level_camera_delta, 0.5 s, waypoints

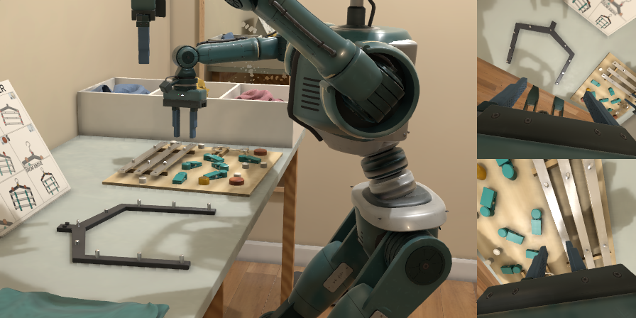R -140 468 2108, 0 100 -7, -94 2 35, 36. L -191 195 1625, 0 100 0, -10 0 99, 110. Base. Camera 556, 0 25 97, 100 -2 0

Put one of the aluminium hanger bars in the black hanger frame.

R470482464508485501500 L500500500
